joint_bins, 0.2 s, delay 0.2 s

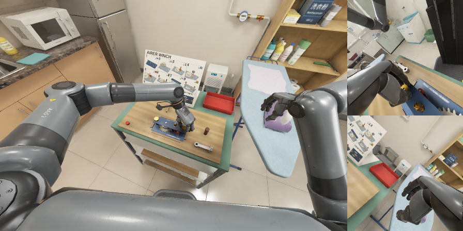R joints -1 42 14 138 36 -99 30, 460 -366 233, 1 1 -100, 99 -17 0, 38, tips 17 19 124, 26 74 125, 6 74 125, -13 40 67. L joints 71 41 -78 99 112 -63 -67, 456 -23 76, 1 1 -100, 61 79 2, 16, tips 16 -29 123, 25 -58 124, 6 -64 124, -14 -42 56. Torso joints 727. Camera 123 6 614, 61 5 -79, 8 -100 0

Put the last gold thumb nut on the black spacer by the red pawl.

128 128 128 128 128 128 128 102 128 128 128 128 128 128 128 128 128 128 128 128 128 124 129 123 129 121 120 4 128 128 128 128 128 128 128 128 128 128 128 128 128
